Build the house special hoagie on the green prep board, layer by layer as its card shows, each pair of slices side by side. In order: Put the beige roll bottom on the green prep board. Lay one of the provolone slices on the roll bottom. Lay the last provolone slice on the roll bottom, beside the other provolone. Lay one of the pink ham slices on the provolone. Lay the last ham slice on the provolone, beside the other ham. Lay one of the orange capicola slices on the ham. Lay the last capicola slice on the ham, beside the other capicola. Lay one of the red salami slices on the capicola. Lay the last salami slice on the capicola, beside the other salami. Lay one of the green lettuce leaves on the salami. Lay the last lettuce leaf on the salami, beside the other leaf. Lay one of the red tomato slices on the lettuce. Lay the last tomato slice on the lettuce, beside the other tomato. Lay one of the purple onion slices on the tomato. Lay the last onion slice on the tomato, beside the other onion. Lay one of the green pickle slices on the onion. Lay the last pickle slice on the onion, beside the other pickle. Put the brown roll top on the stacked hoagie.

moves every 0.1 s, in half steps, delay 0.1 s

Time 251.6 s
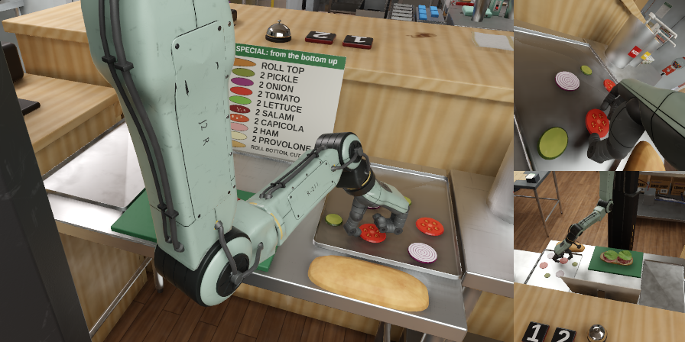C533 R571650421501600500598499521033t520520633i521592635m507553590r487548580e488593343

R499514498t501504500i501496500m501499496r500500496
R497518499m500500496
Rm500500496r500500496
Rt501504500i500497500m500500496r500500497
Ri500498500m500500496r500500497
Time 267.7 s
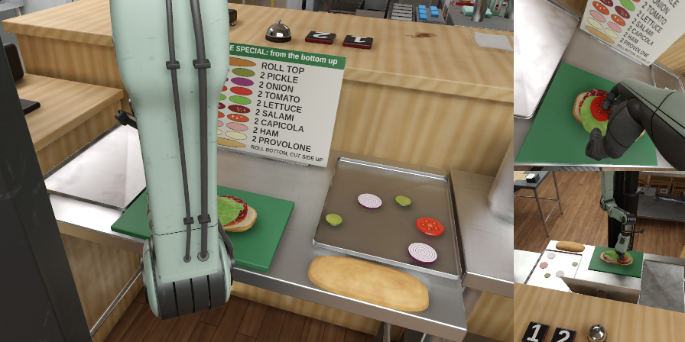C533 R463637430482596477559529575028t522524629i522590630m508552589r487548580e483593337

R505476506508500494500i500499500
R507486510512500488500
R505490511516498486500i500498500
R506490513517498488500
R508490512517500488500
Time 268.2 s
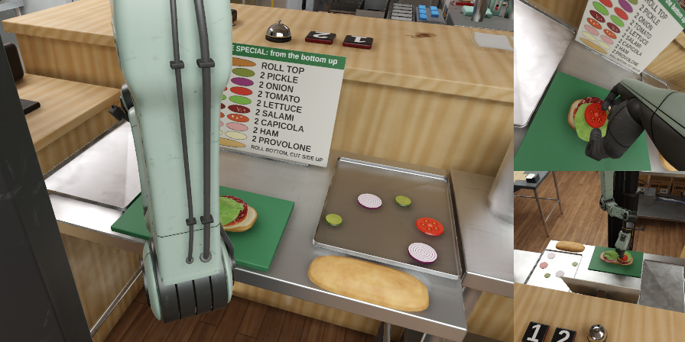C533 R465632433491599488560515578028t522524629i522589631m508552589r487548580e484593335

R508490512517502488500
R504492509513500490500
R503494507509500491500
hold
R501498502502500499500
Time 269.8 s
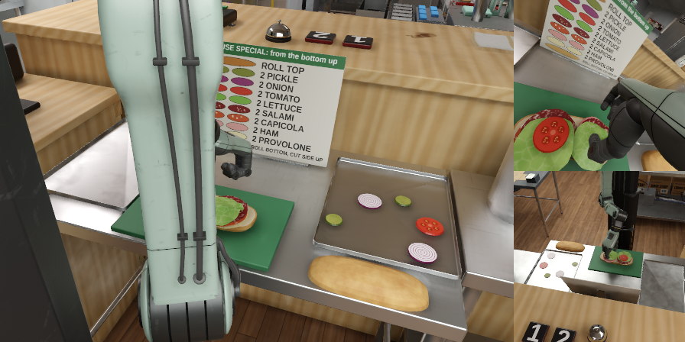C533 R493629435499600500569501573036t519518637i520595638m508552589r487548580e483593326

R600500494499512498500
R600504494501510497500
R602506493501510497500
R602506493501512497500
R602508493501512497500
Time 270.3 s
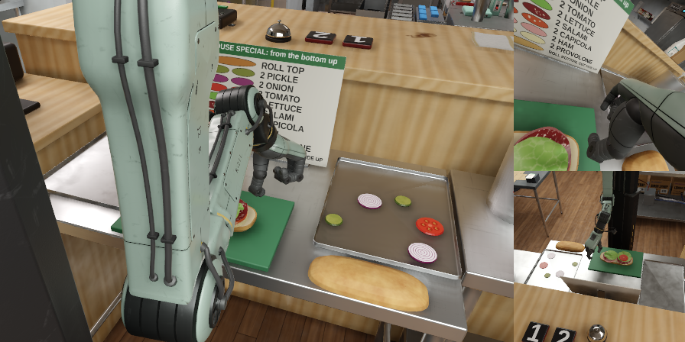C533 R521629433499600500576501566036t520518637i520595638m508552589r487548580e480593330

R602508493501512497500
R600510494499512498500
R601510496498512496500
R602512493498512496500
R600512494501512497500
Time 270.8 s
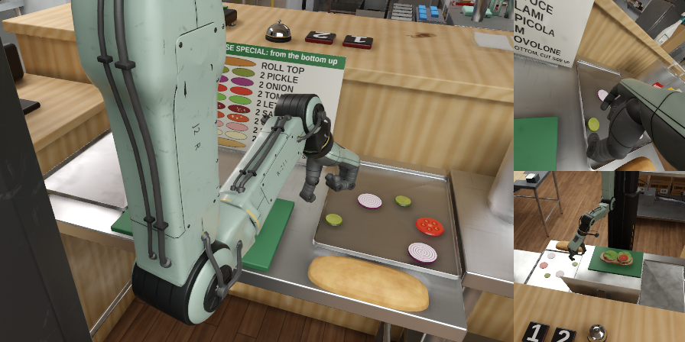C533 R549632431499600500582501557036t520518637i520595638m508552589r487548580e484593340

R600510494501512497500
R600510494501510497500
R603510495499510498500
R603510495499512498500
R601510496499512498500
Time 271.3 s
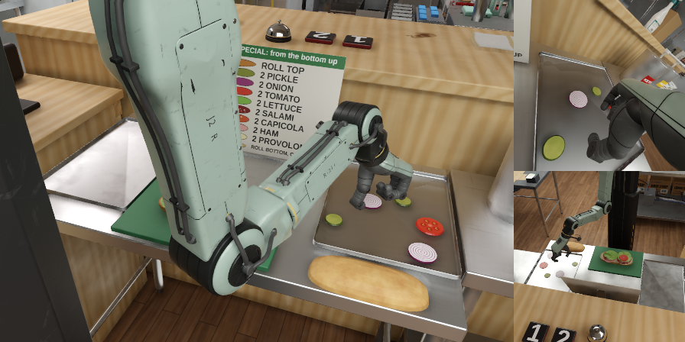C533 R574635429499600500587501549036t520518637i520595638m508552589r487548580e493592348

R600510494501512497500
R596510494501510497500
R588510496499510498500
R569506497499508498500
R546504499
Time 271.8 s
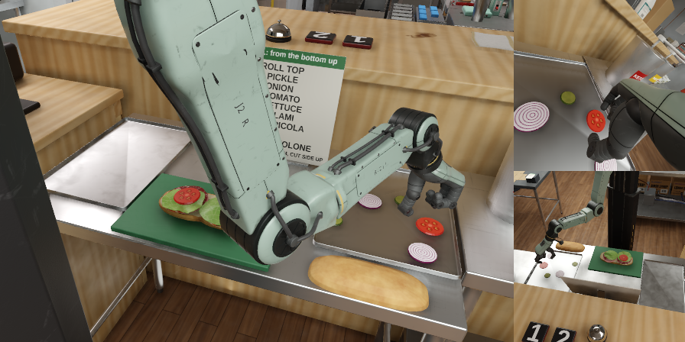C533 R603638427499600500592501539036t520518637i520595638m508552589r487548580e511587359

R520502500501502497500
R505498502501502497500
hold
hold
R500512500
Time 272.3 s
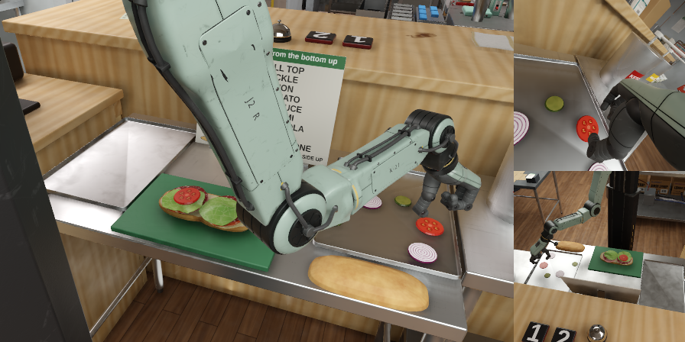C533 R607638427500600500593500538036t520518637i520595638m508552589r487548580e512586360

R498524501
R497534499499500498500
R497540499501500497500
R498538501
R498526501
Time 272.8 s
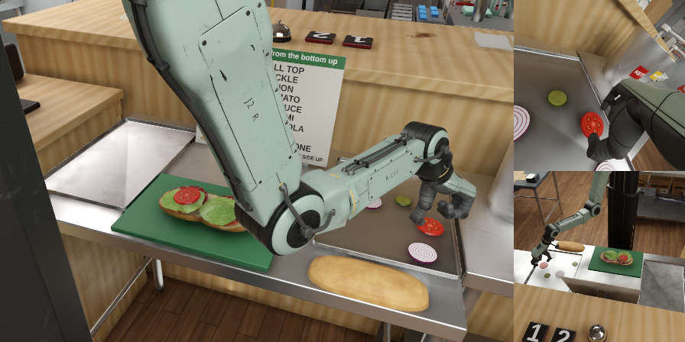C533 R607647427501600500593499538036t520518637i520595638m508552589r487548580e512587359

R501512502
R500504500
hold
hold
R500510500t500501497i500498497
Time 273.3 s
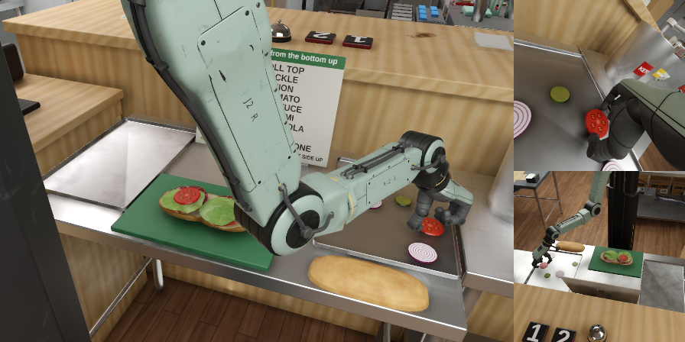C533 R607649427501600500593499538036t520518637i520595638m508552589r487548580e512587359

R500516500t501504492i501495492
R500518500t500503500i500497500m500500499r500501499
R500514500t501505500i501496500m500500496r500500496
Rt501505499i501497499
Rt501505498m500500496r500500496
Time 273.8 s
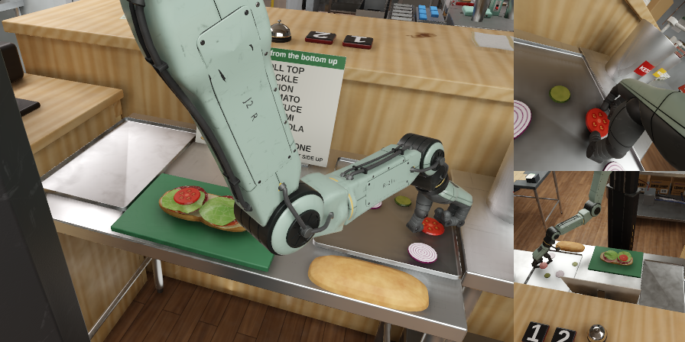C533 R607650428501600501593499538031t521521633i521590635m508553587r487548577e512586360

R500512500m500500496r500500497
Rm500500496r500500497
Ri500497500m500500496r500501497
hold
Rt500503499i500497499m500501497r500501498
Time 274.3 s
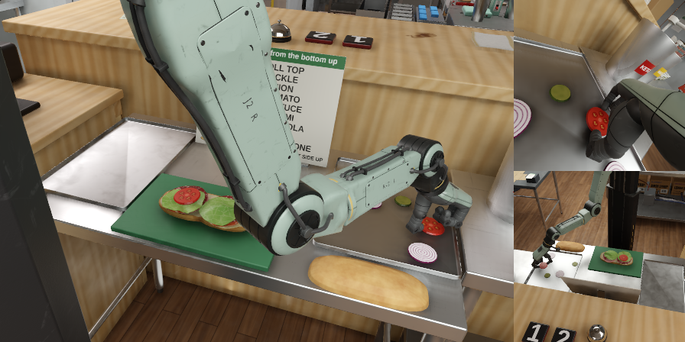C533 R607651428501600501593499538030t521522631i522590632m508553580r487549572e512587360

R498506496497500503500i500498499r500501498
R499502494497500508500t501503499m500500499r500501499
R500500496493500514500m500500501
R501498497491500519500m500500502r500500501
R502496499490500522500t500502499m500500502
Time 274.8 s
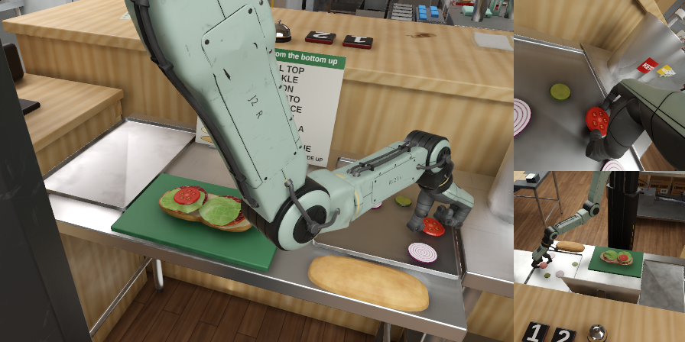C533 R606650427494600497592506538029t522523630i522590631m508553579r487550570e514586361

R500496500490500522500r500500501
R488498497493506514500m500499501r500500501
R470500492498512505500
R453500488499516503500m500500501
R445500485498520501500r500500501
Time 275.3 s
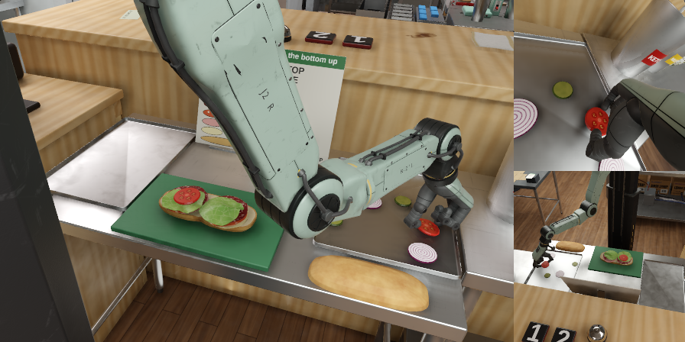C533 R600649425481598494593520530028t521523630i522589631m508553581r487550572e516584363

R443502486500522500500
R443502486500522500500
R441502485498520501500
R441500487498522501500
R445500500498522501500
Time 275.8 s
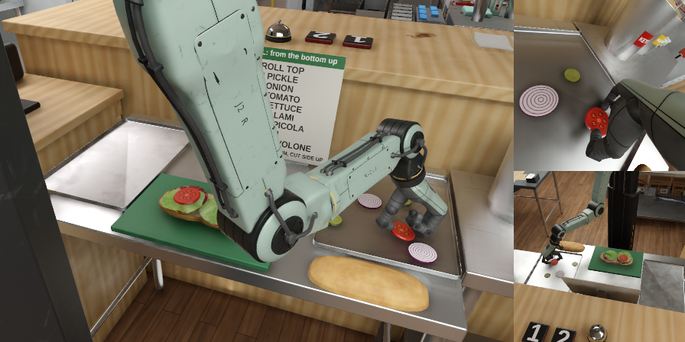C533 R586649421480598497597520512028t521523630i522589631m508553582r487550573e506589358

R451500513498522501500
R457500530499522503500
R462502543499520503500
R466500546499520503500
R467500543500520504500
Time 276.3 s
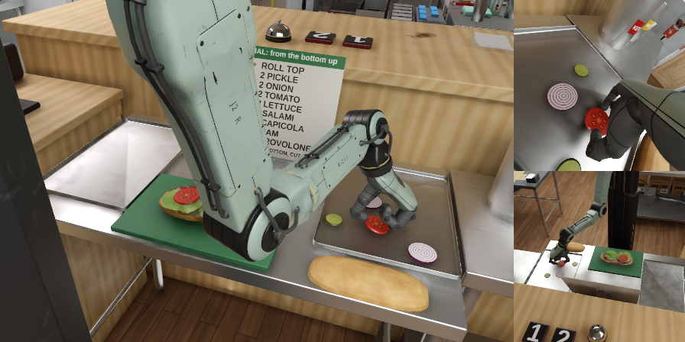C533 R573649430479598501597521489028t521523630i522589631m508553582r487550573e501589361

R469500538503518507500
R474498534504514509500
R475498531505514511500
R476498530505514511500
R472498530502512510500t501502498i501498498
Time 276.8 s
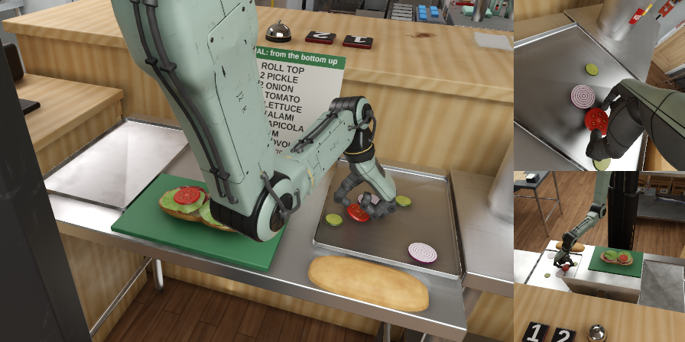C533 R566649438473596507593528476028t521524630i522589631m508553582r487550573e502587366

R468498527501510508500
R465498520t500503499i500497499
R463498515t500502500m500500501r500499501
R463500510501500502500i500498500m500500502
R469500509r500499502
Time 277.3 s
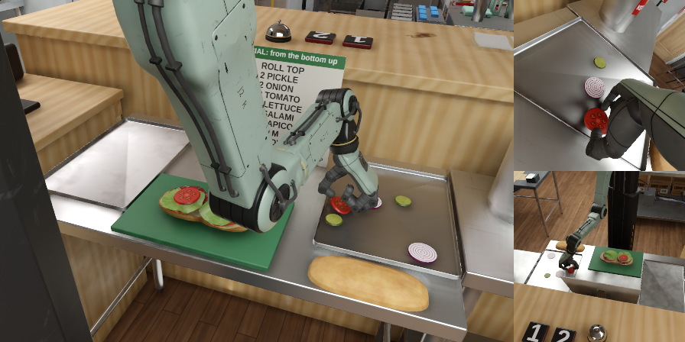C533 R555648445470595510590532471026t522525629i522588630m508553583r487549573e501587369

R483500506t500501500m500500502
Rm500500502r500500502
Ri500499500m500500502r500500502
Rm500500502r500500502
hold
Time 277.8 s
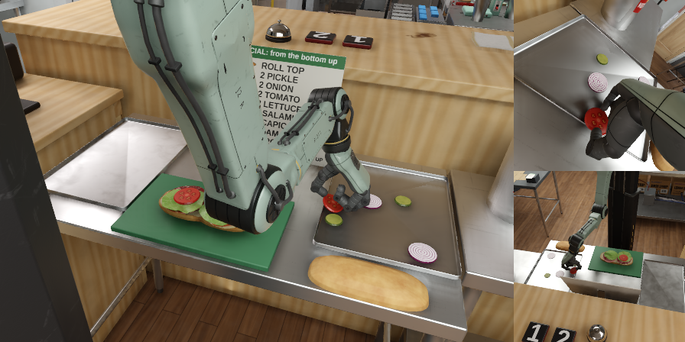C533 R553648445469595510590532471026t522525629i522588630m508553586r487549576e500587369

R499498503t500499502i500501502m500500502r500500501
R499496503t499496506i499504506m500500502r500500502
R497492503t496494507i498506507m500500503r500499503
R492488506t497496504i498505505
R485494507t498497502i498505503r500500501
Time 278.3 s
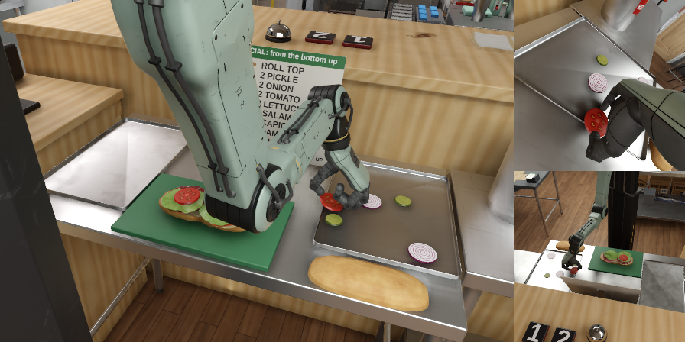C533 R552647446469595510590532471033t520520636i521592637m508553589r487548579e500587369

R479500507i499503502
R473504508497500493500t501499501
R469508509493500485500
R471510509491500475500
R476514506491500469500
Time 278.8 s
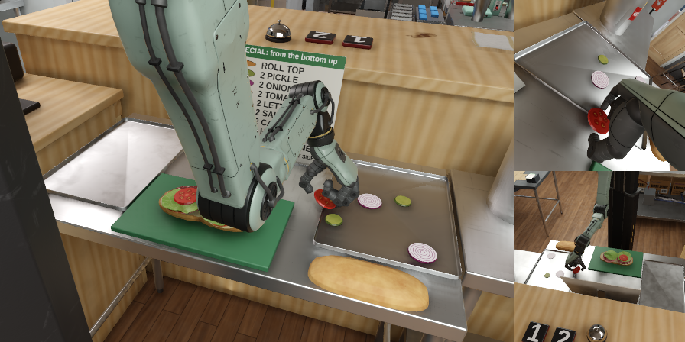C533 R546647448481598506593520470038t520518637i520596639m508553590r487548580e496587370

R483514506489500466500i500499500
R490514502488500468500
R496510500493500479500i500498499
hold
hold
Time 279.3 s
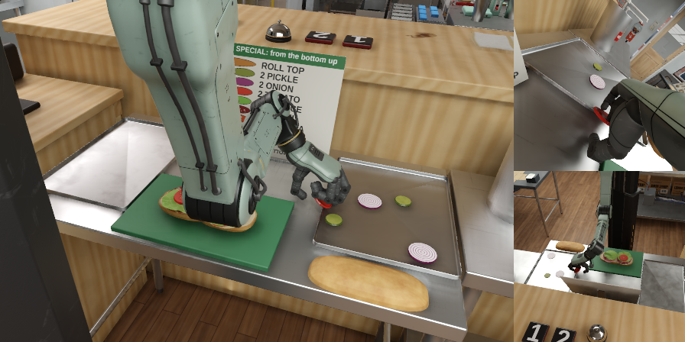C533 R545649449503600499595496469037t520518637i520596639m508553590r487548580e491587371

Ri500499500
R500500500
Ri500499500
R502502499t501503494i501496494
R505504498t502505492i502495492
R507506497499500498500t502504493i502496493
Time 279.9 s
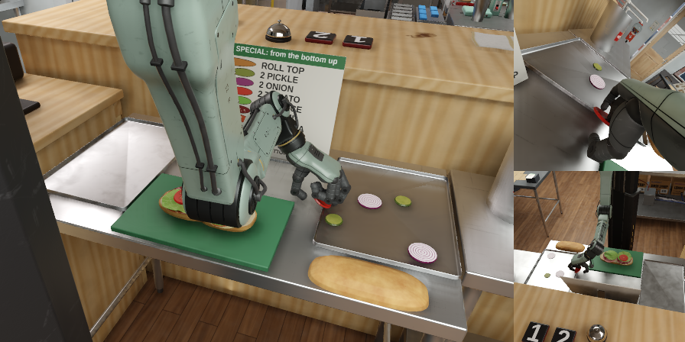C533 R545649449503600499595497469035t520519635i520593637m508553590r487548580e491587371

R509508496t501504497i501496497
R506508495i500495500
R506506495t500503500
R506504495i500495500
R507502497t501503500i501495500
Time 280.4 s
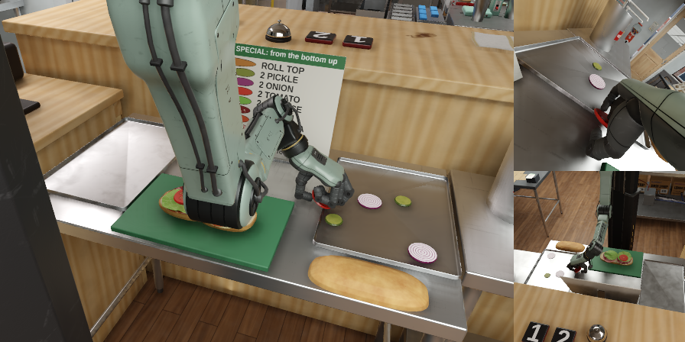C533 R547651448504600499595496469025t522525629i522586631m508553590r487548580e492587371

R507500497t501504500i501495500
R507500497t500504500i500495500
R507500497t500504500i501495500
R507500497t500503500i501495500
R505500498t500503500i501495500
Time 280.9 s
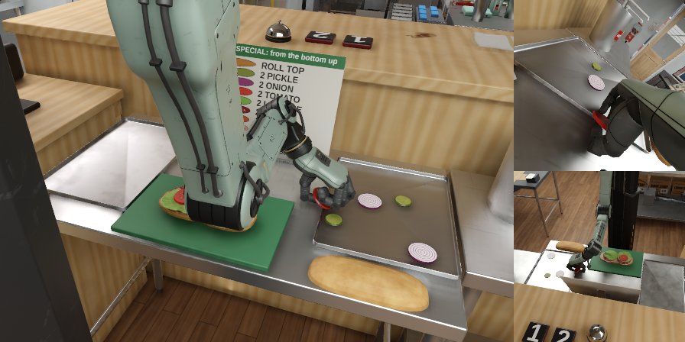C533 R549651447504600499595496469016t522530629i523578631m508553590r487548580e492587370

R505500498t500503500i500495500
Rt500504500i500495500
Rt499504500i500495500
Rt500504500i501495500
Rt500504500i501495500
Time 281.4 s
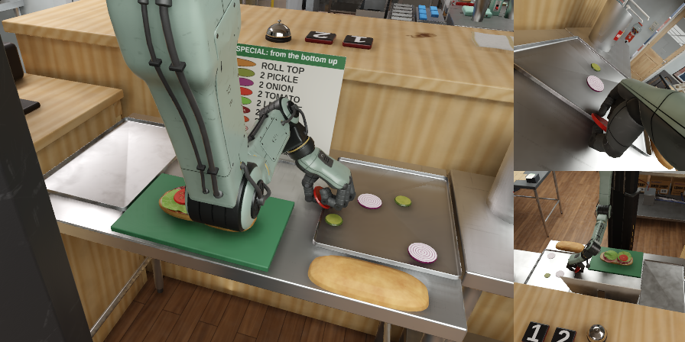C533 R550651446504600499595496469005t522537629i524570631m508553590r487548580e492587370

Rt500504500i501495500
R500498500t500499500i500495500
R502494499502500504500t500499499i500495499
R502492499502500505500i501494498
R502490499502500505500t500503499i500498499
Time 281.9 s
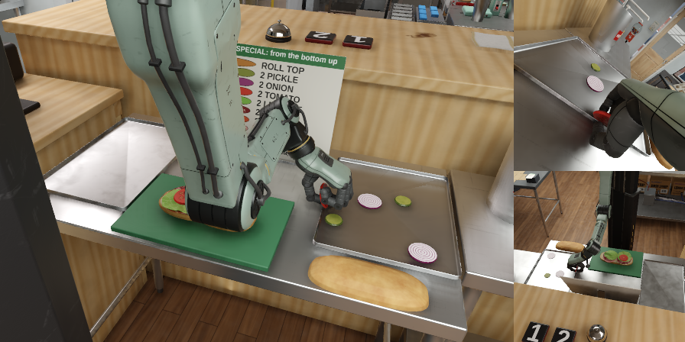C533 R550650446502600500595498469001t522538629i525564631m508553590r487548580e493588370

R502488499t500504499i500498499m500500498r500500498
R500488500m500500497r500500497
R500492500498500501500m500500497r500500497
Rt500503500m500500497
Rr500500498
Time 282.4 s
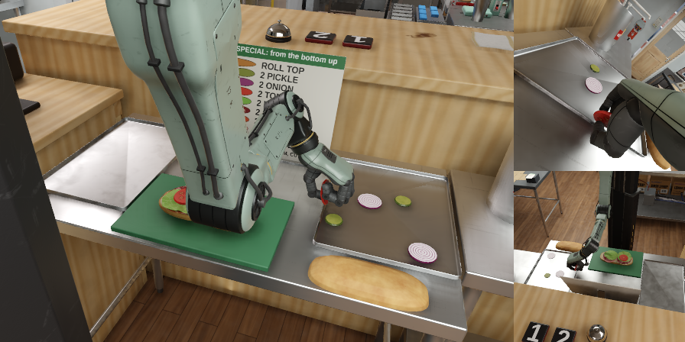C533 R550648446500600500595500469000t522540629i525563631m508553587r487549577e493588369

hold
hold
R500486500i501497498
R499472498500498500500
R497466499500488500500
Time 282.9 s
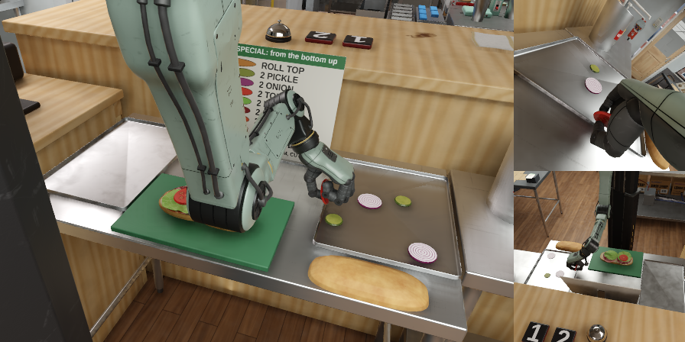C533 R550647446500600500595500469000t522540629i525563631m508553585r487548575e493588370

R495468498500480500500
R494468496500476500500
R492470497500474500500
R493468499500472500500
R493470499500472500500
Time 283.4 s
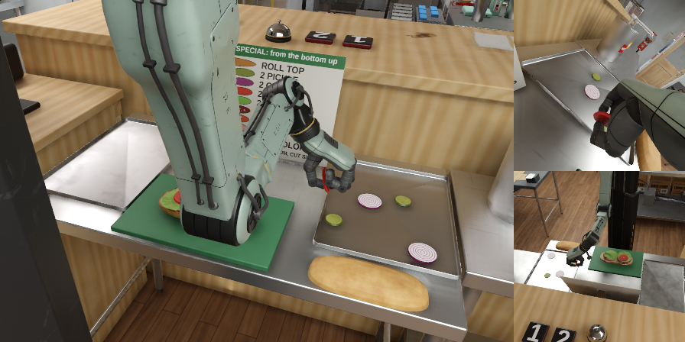C533 R549638445500600500599500487000t522540629i525563631m508553585r487548575e491589364

R495470498500474500500
R494472496500476500500
R495478498501480502500
R496486500501486502500
hold
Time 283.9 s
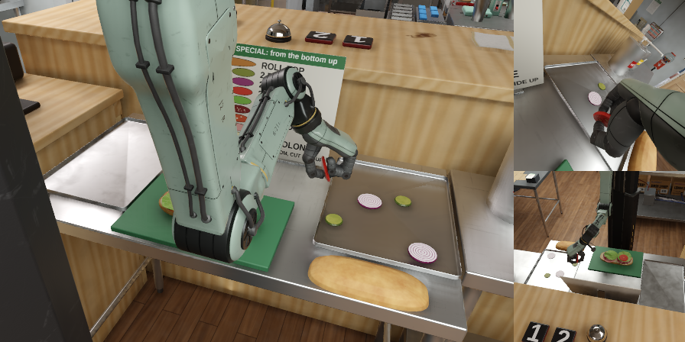C533 R547630445500600500599500512000t522540629i525563631m508553585r487548575e490591357

R500498500
hold
hold
R488498497500494500500
R473496494499488498500
R457494491499480498500
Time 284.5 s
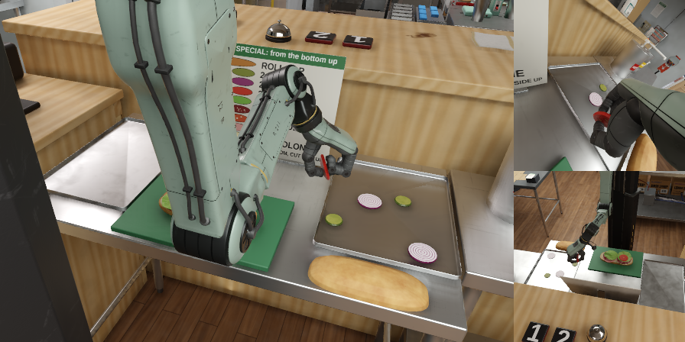C533 R546629445500600500599500515000t522540629i525563631m508553585r487548575e489591356

R440494488500474500500
R429494484500470500500
R422494482500468500500
R418496484500466500500
R414498484501466502500
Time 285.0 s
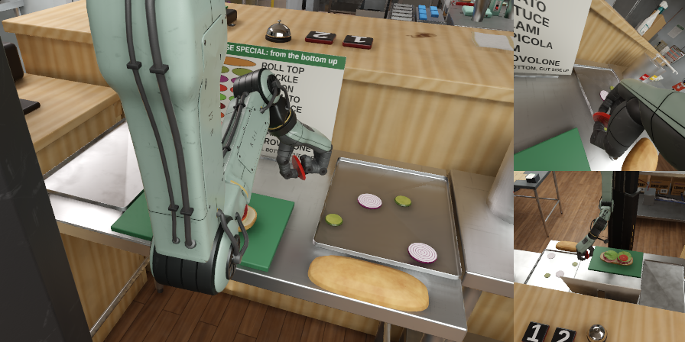C533 R527627441501600500591499542000t522540629i525563631m508553585r487548575e483593341

R413500482501466502500
R416502483502466499500
R420502483504468498500
R422502482505468498500
R429508484505470498500t501503499
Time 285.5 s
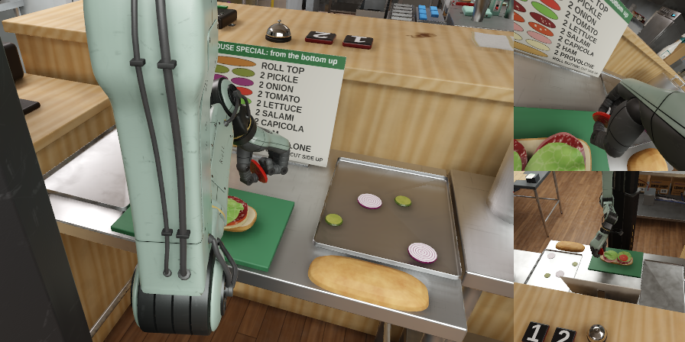C533 R506627436503600502575496566000t522540629i525563631m508553585r487548575e482593329

R439518486505474498500
R463534490504484500500
R485544496501494502500
R493538494
R493528490
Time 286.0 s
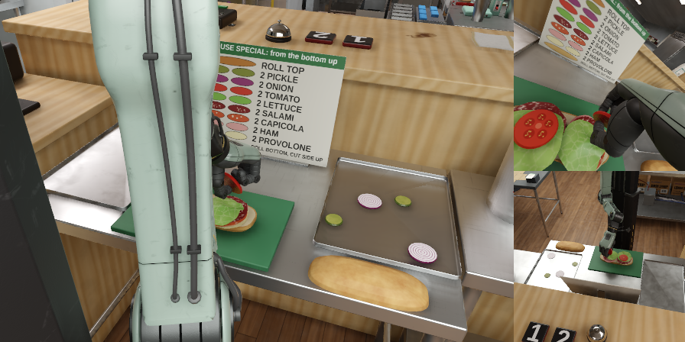C533 R493634433505600506561492579000t522540629i525563631m508553585r487548575e485591318

R495514494
R498504496
hold
hold
hold
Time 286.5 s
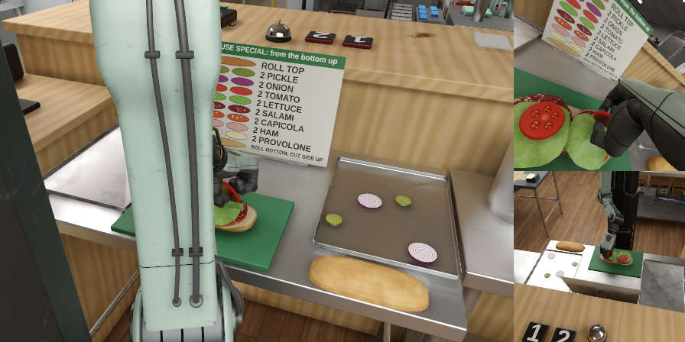C533 R492637432505600506561492579000t522540629i525563631m508553585r487548575e485591317

hold
R497498497490500507500t500501500i499500500
R493498494482500514500t499492504i497512504m500499502r500500502
R493496494479500516500t498484506i496525507m500500503r500500504
R493494494479500516500t497483506i496526506r500500504
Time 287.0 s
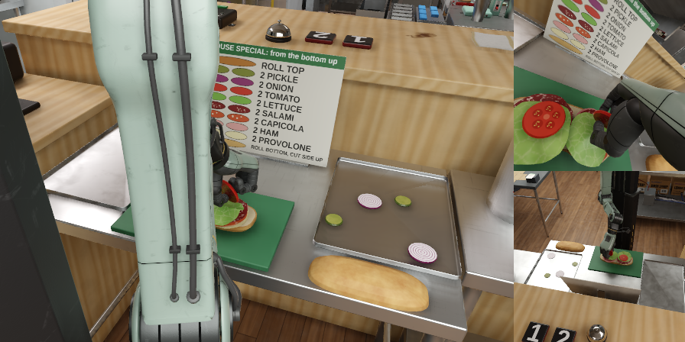C533 R491637431499600500561501579002t522539630i524566632m508553586r487548576e484592320

R493492494479500516500t498486504i497519503m500500503
R492492493481500515500t499492502
R494492492487500510500
R492488493
R490482493503500497500
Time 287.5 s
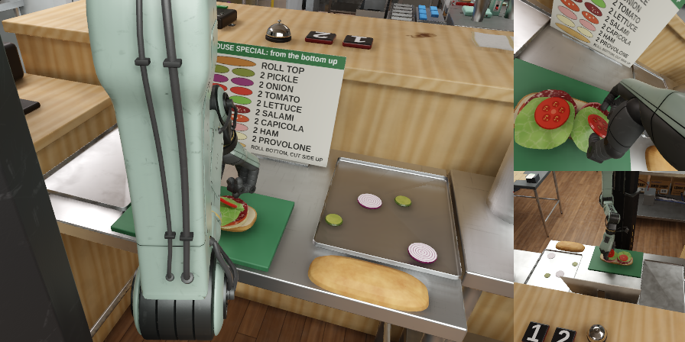C533 R488635428486597482560523577036t519518637i520595639m508552590r487548580e483593329

R492476493511500491500t501500500
R493472494518500486500
R496472495521500484500
R498484496513500490500
hold
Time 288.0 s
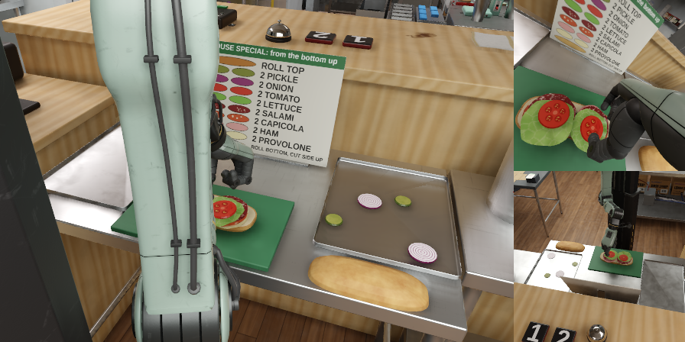C533 R487629427495600494561507579036t520518637i520595639m508552590r487548580e485592322

hold
hold
hold
R514498502502504499500
R535498509502508499500
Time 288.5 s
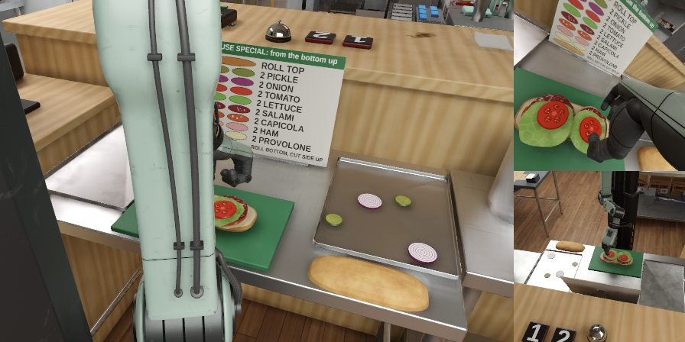C533 R487628427497600496562505579036t520518637i520595639m508552590r487548580e485592321

R558498516501514497500
R577498520501522497500
R589498522501526497500
R596500523503526497500
R597500525502526495500
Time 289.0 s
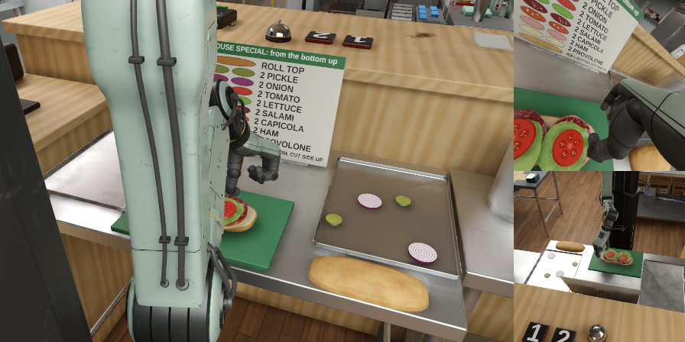C533 R507628432497600498575504566036t520518637i520595639m508552590r487548580e482593329

R596504523500528496500
R598506524500528496500
R598508524502528495500
R597510525503528497500
R597514525501526497500
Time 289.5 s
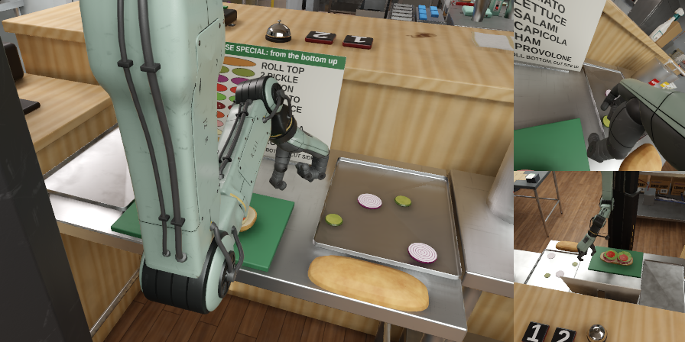C533 R531629438499600499588502547036t520518637i520595639m508552590r487548580e484593341

R597516525501526497500
R594518524501528497500
R594520524501528497500
R594520524501526497500
R589520523501526497500
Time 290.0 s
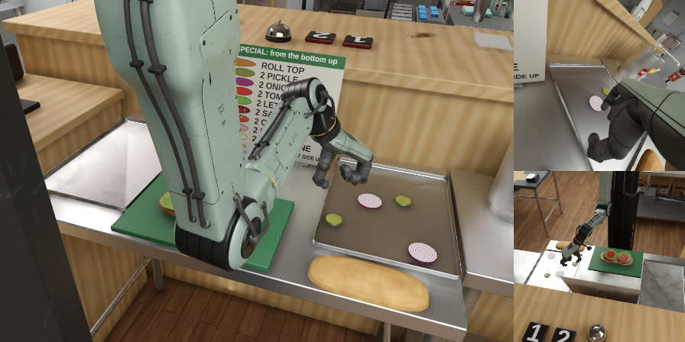C533 R557634445499600500597501523036t520518637i520595639m508552590r487548580e492591357

R582518522501524497500
R565514517499518498500
R542508510499512498500
R520502504
R505500502501502497500
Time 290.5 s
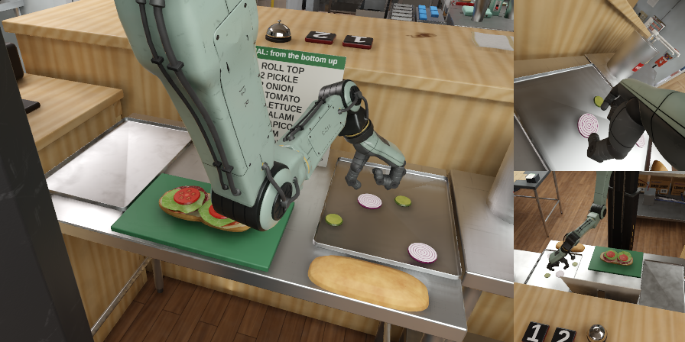C533 R577638450499600500600501505036t520518637i520595639m508552590r487548580e503586370

hold
R498500501
hold
hold
R500510500
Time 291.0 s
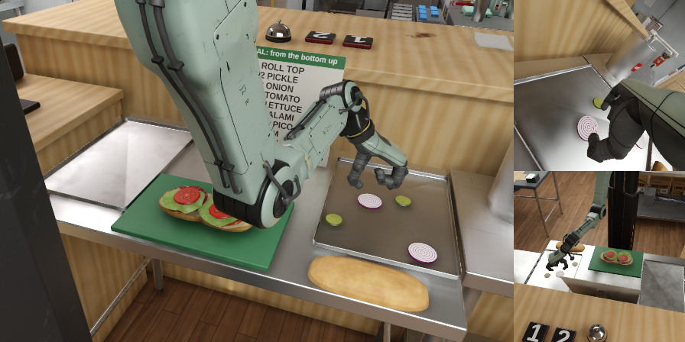C533 R578639450500600500600500504036t520518637i520595639m508552590r487548580e503586371

R500522500499500498500
R497534499
R498540501501500497500
R500538500
R499528498
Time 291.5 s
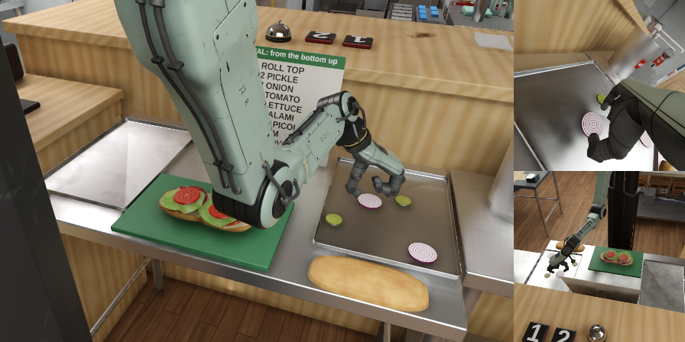C533 R577645450501600500600499504036t520518637i520595639m508552590r487548580e503586371

hold
hold
R500504500t500499500
hold
Rt501501497i501498497
R500510500t502504492i502495492
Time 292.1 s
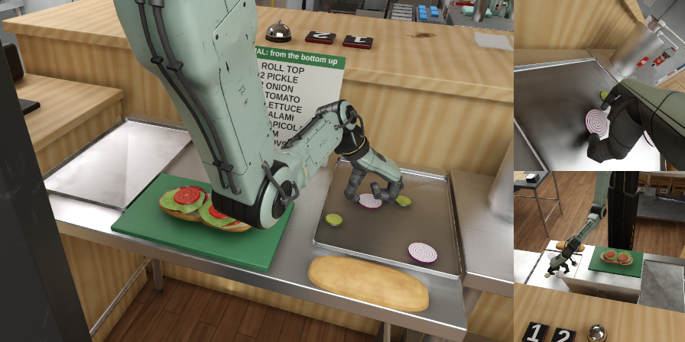C533 R577649450501600500600499504036t520518637i520595639m508552590r487548580e502586371

R500514500t500503500i500498500m500500499
R500512500t500505500i500496500m500500496r500500497
R499510498t500504499i500497499r500500496
R499516498m500500496
Rm500500496r500500497
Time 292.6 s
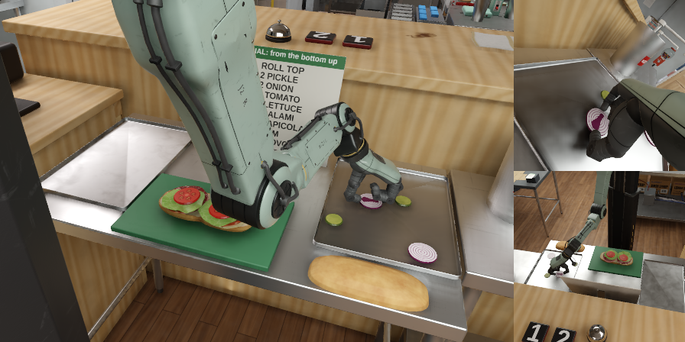C533 R577650450502600501600498504027t521524631i522589633m508552586r487549576e503586371

Ri500499500m500500496r500500497
hold
Rt501502499i500499500m500500496r500501497
hold
Rt501503498i501498498m500501497r500501497
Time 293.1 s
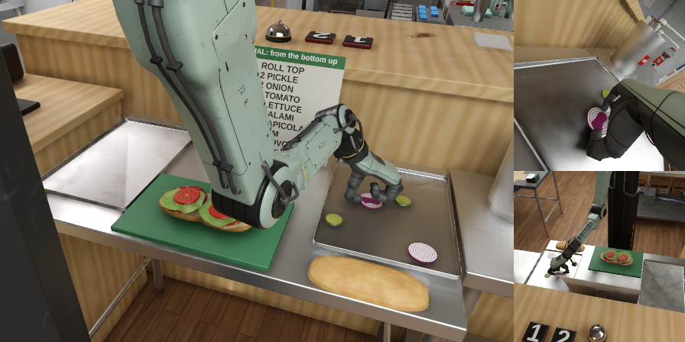C533 R578651450502600501600498504026t521525630i522588631m508553580r487549572e503586371

R498504496498500505500t501504498i501496498m500501500r500501499
R500500496498500510500t500502499i500497499m500500502r500501501
R503496497498500516500t500501500i500499500m500499503r500500502
R504494498499500522500m500499504r500499503
R504494498500500524500m500500504r500499503
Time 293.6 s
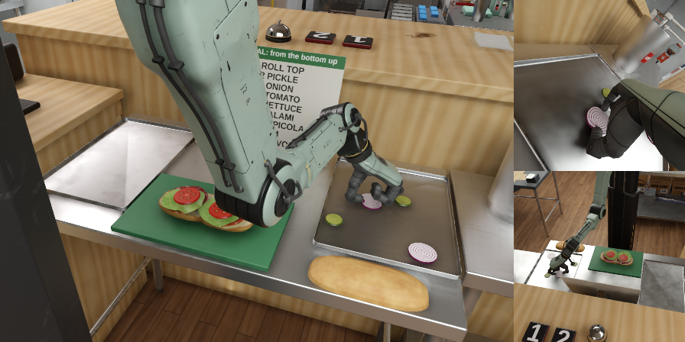C533 R577651449493600499600507504023t522527629i522586630m508552581r487550572e506584372

R502494499499500522500m500500503r500499503
R495496498500504515500m500500503r500499503
R487498495500510509500
R481498493500514504500t500498500i499502501m500500505r500500504
R480498494500516504500
